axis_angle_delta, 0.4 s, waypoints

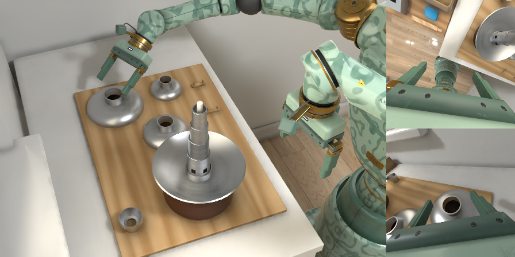R 646 -560 99, 81 28 -52, 32 -95 -2, 90. L 486 38 314, 0 0 -100, 0 -100 0, 110. Base. Camera 992 452 1045, -35 -58 -74, -86 51 0

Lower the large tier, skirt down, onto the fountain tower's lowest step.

right position: 0.9 0.7 -3.7; rotation: -0.85 0.12 -0.51 0.1
left position: 0.0 0.0 0.0
